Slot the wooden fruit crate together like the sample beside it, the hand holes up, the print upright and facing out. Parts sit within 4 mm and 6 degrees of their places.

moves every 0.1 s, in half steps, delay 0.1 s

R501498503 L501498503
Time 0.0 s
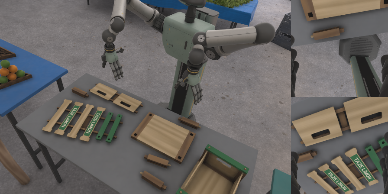C544 R458699510500600500573500431126t500425645i523574647m500574647r477574647e469614584 L568692460500600501427499568126t500576645i523426647m500426647r477426647e641607475

R501494503 L501494503
R501484503e500488496 L501484503e495486498
R501470503e500472496 L501470503e495470498
R501458503e500462496 L501458503e494458499
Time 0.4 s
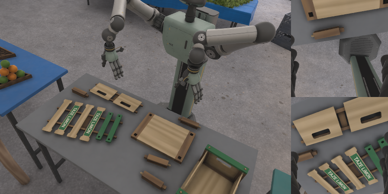C544 R458696510500600500573500431126t500425645i523574647m500574647r477574647e469612584 L568690460500600501427499568126t500576645i523426647m500426647r477426647e641606475

R500450504e504458495 L500448504e495454502
R501448503e504456495 L500448504e495454502
R501452503e502458495 L501452503e496456500
R501458503e500460496 L499456502e494458499
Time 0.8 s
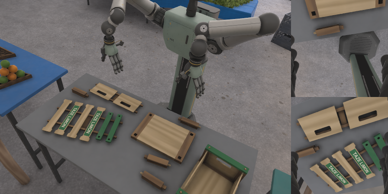C544 R458686510500600500573500431126t500425645i523574647m500574647r477574647e470603585 L568680460500600501427499568126t500576645i523426647m500426647r477426647e641596475

R501460503e500462496 L499458502e495458498
R501456503e500460496 L501456503e496458498
R500458504e500462496 L501458503e496460498
R500460504e500462496 L501460503e495460498
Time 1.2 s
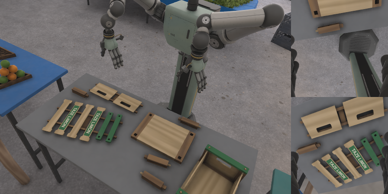C544 R458677510500600500573500431126t500425645i523574647m500574647r477574647e470593584 L568670460500600501427499568126t500576645i523426647m500426647r477426647e641587475

R501460503e500462496 L501458503e495458498
R501458503e501460494 L500456504e495456498
R501464503e498462495 L500464504e495460496
R501474503e496470494 L501476503e494468493
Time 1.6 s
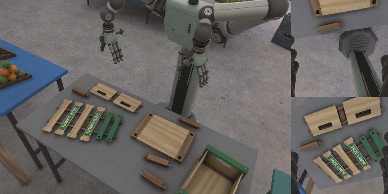C544 R458668510500600500573500431126t500425645i523574647m500574647r477574647e470584585 L568661460500600501427499568126t500576645i523426647m500426647r477426647e641578475

L501488503
hold
hold
hold
